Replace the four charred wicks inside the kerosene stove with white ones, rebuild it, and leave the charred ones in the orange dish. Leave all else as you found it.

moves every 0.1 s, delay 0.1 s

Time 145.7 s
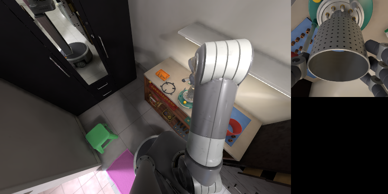C561 R605675364541591498504500600093t500440676i530550678m500556678r470549678e544547298

R500532500
R500528500
R500522500
R500515499
R500509499
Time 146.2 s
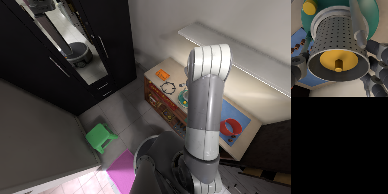C561 R605689364541591498504500600093t500440676i530550678m500556678r470549678e544554305

R500505499
R500501500
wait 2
Rt500506500i500498500m500494500r500498500
R500499500t500499500i500499500m500499500r500499500
Rt500498500i500502500m500502500r500502500
R501499500t500498500i500503500m500503500r500503500
R501498500t500497500i500505500m500504500r500505500
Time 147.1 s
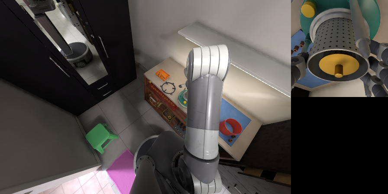C561 R605690364540591498504500600097t500437676i530552678m500558678r470550678e545555305

R500496500t500493500i500512500m500507500r500512500
R500492500t500484500i500519500m500515500r500521500
R500487500t500483500i500524500m500521500r500521500
R500475499t500489500m500515500r500518500
R501465498t500493499r500510499
